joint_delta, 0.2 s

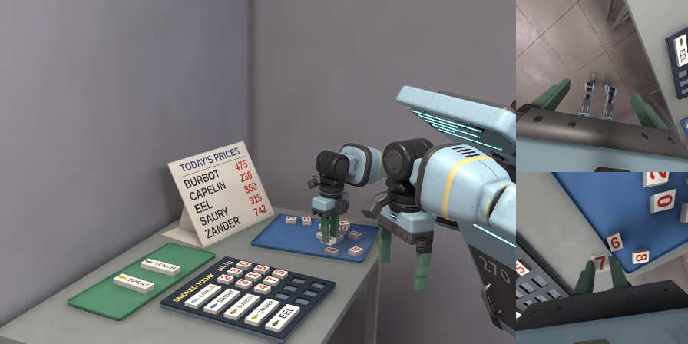R joints -41 71 78 127 89 -100 -97, 289 -508 75, 0 0 -100, -90 -44 0, 27. L joints 145 23 -89 101 -63 96 -100, 428 62 249, 0 0 -100, 0 -100 0, 110. Torso joints 392. Base. Camera 1025 956 741, -32 -90 -28, -94 33 0

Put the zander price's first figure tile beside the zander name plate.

R507612461488516540563494 B500500500
